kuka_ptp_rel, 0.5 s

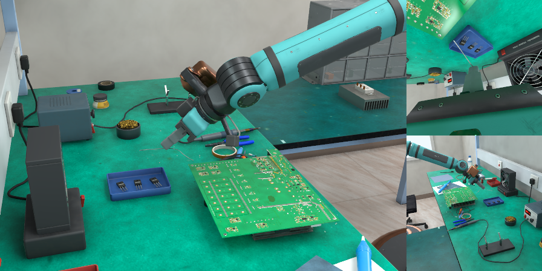R joints 12 5 110 -36 26 49, 794 -209 128, 59 -39 -70, 55 83 0, 0. Camera 1001 706 582, -27 -86 -42, -96 30 1

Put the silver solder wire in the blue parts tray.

PTP_REL {A1 -1.28, A2 6.57, A3 -5.60, A4 -8.91, A5 8.89, A6 18.17}
GRIP(0.2)
